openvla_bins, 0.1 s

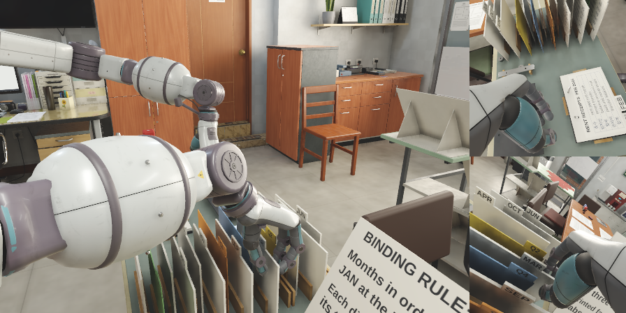R 71 209 664, 2 94 34, 93 -14 33, 14, tips 21 41 153, 33 75 155, 9 75 154. L -131 43 1110, -42 71 56, -50 -70 51, 18, tips 21 -39 153, 30 -77 154, 6 -77 155. Base. Camera 1351, -2 -94 -34

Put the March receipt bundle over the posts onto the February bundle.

128 128 128 128 128 128 15 128 130 128 128 126 128 128 126 128 128 128 128 128 128 128 38 128 128 128 128 128 128 128 128 128 128 128 128
